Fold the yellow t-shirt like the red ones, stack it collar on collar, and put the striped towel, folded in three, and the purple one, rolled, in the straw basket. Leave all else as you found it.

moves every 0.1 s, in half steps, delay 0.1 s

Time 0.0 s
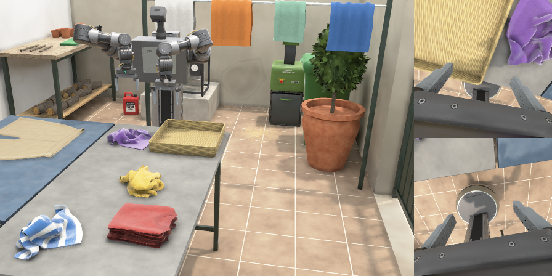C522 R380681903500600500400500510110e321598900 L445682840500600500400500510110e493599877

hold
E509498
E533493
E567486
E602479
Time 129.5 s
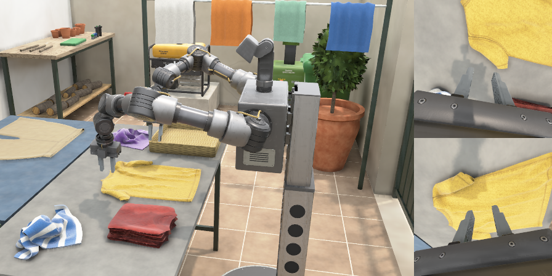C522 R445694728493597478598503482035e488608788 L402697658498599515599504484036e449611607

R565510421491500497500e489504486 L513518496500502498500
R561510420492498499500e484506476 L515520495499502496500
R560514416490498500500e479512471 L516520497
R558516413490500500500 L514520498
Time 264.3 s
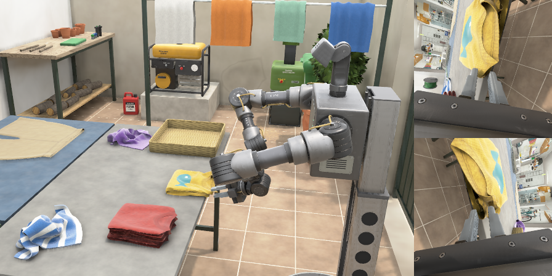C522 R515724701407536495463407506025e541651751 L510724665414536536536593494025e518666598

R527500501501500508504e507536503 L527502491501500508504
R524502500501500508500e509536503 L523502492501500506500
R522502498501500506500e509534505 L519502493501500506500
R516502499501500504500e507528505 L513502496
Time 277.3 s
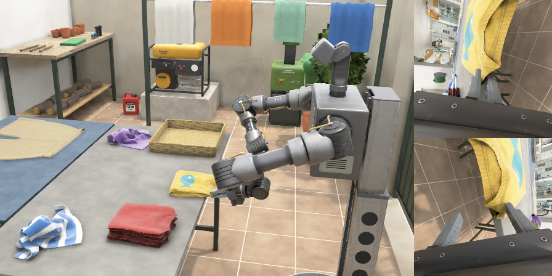C522 R519731700413550501450414509082e545659759 L507726667410531530531595494009e520670601

R489484506503502518500
R487486508504502520495
R481488507505500519500e488488468
R477488506505500517500e491494475
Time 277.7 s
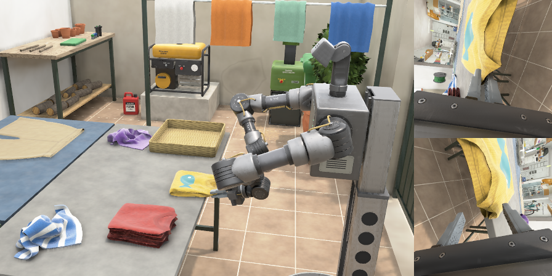C522 R516728701408538502462408507072e542656751 L507726667410531530531595494009e520670601

R477492506502500514500e495492481
R477492508502500510500e496492489
R477496506e497494496
R479496506500502502497e501496504
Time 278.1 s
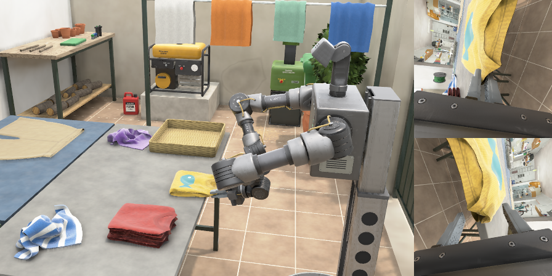C522 R511727702405531502469405505072e541654749 L507726667410531530531595494009e520670601

R486498502e501500504
R492500501e503502506
Re503502504
hold
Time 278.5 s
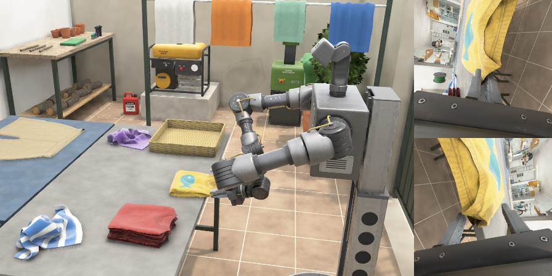C522 R509727703405531503469405505069e541654749 L507726667410531530531595494009e520670601

hold
hold
hold
hold
R500500500500500500478
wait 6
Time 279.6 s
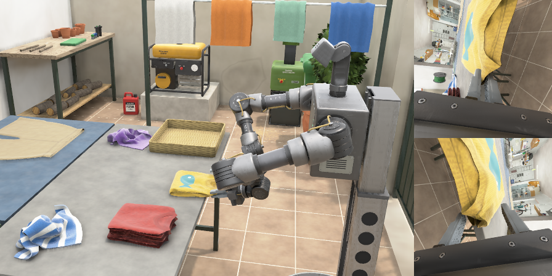C522 R509727703405531503469405505054e541654749 L507726667410531530531595494009e520670601

hold
R500498500500500500476
hold
hold
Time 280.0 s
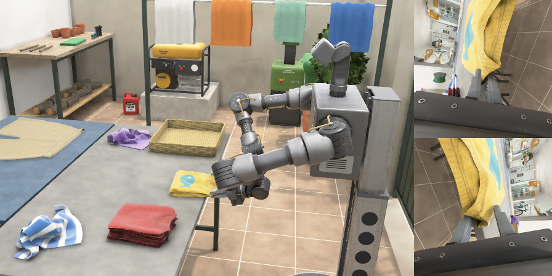C522 R509727703405531503469405505026e541654749 L507726667410531530531595494009e520670601

hold
R500500502500500500490
R500500502500500500490
R500500500500500500493
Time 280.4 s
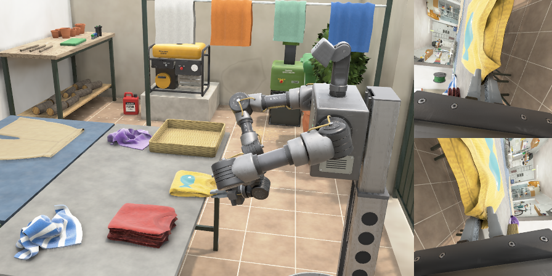C522 R509727703405531503469405505014e541654749 L507726667410531530531595494009e520670601

R500500500500500500493
hold
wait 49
R500494498500498498500e504502511 L500494500500500498500
R500486498499498494500 L498486500499500494500
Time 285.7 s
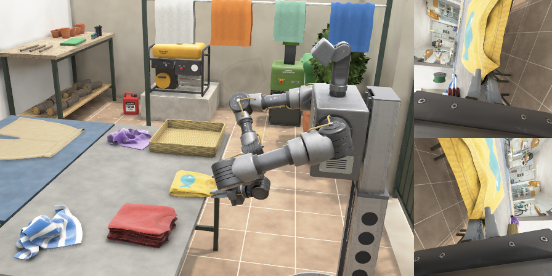C522 R508727703405531503469405505009e541654750 L507726667410531530531595494009e520670600

R500474500498500490500 L496474499498500490500
R498464500498500486500e527506570 L496464501500500486500
R496454501497500482500e545524595 L492456501498500480500
R494450499495500481500e572562607 L491450504496500478500
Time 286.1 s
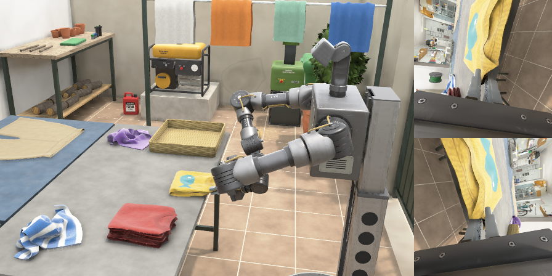C522 R508721703408539502461408506009e547657765 L506721667413539529539592494009e521673589

R493454495495498483500e588600592 L488454502497500482500
R493460493495496485500e596628560 L488462502498500486500
R491462495498498488500e605648520 L489466504500502488500
R488460502498500488500e603658473 L489466504500502488500
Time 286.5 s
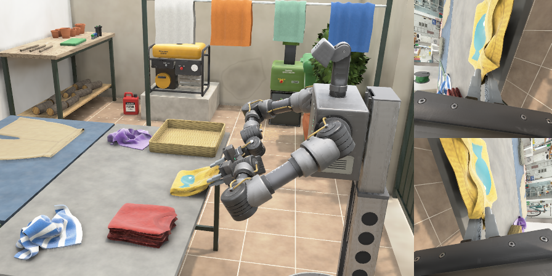C522 R506712702414551500449414509009e568685778 L503712667419551528551586491009e534692577

R485462505498500488500e593650431 L487466504498500488500
R485464505498500488500e568620403 L484466503498500486500
R481462505498500486500 L478462504497500484500
R475458507497502482500 L472460503497498482500
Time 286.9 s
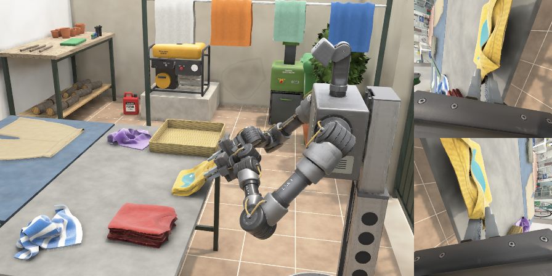C522 R504705704420559500441420509009e585713757 L500705667425560528559580490009e553713589

R472456505496502478500 L468454506496498480500
R472454503496502476500 L469454508496500476500
R470454501496500476500 L467454510495500474500
R468456502496500476500 L465456510496500476500
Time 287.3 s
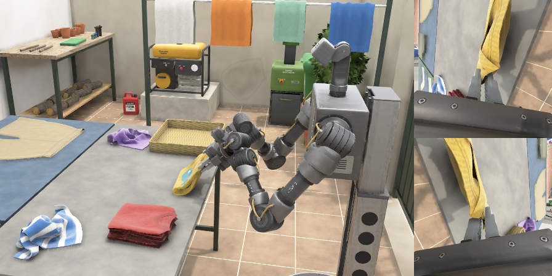C522 R498696705430571498429430512009e577713735 L493696668435571526571569488009e556714613

R468458502496500476500 L465458508496500478500
R470460503496500478500e443454445 L469462508496500478500
R478474502498500486500e472474426 L479474506498500486500
Re493492440 Le490484522
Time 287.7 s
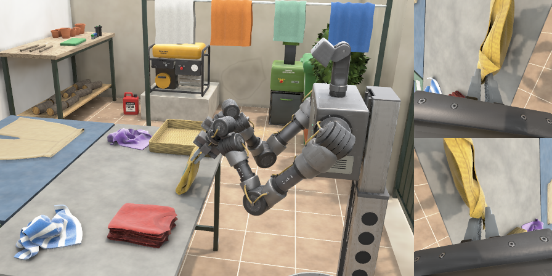C522 R491688706442581496419443513009e566705722 L486688670447581524581557486009e549705626

hold
R502500500500502500500
hold
L498500500
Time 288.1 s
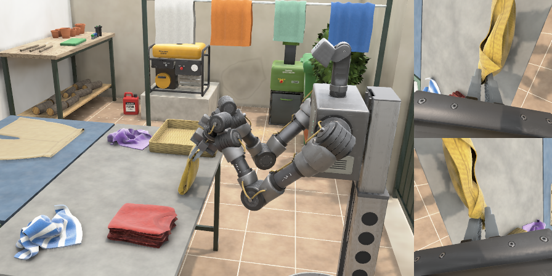C522 R491687706443582496418444514009e566705719 L486687670448582524582556486009e550705627

hold
hold
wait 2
R500496500 L500498500
R500486500e502486498 L502488500e500486500
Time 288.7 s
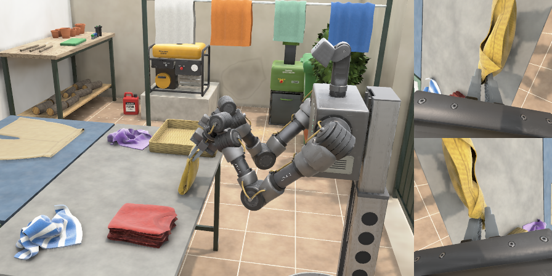C522 R491688706443582496418444514009e566705719 L485687670448582524581556486009e549705627

R500470500e502470498 L502472500e500470500
R502456500e500458498 L502456500e498456502
R502446500e494452499 L502446500e493450505
R500450500e496454499 L500450500e495452505
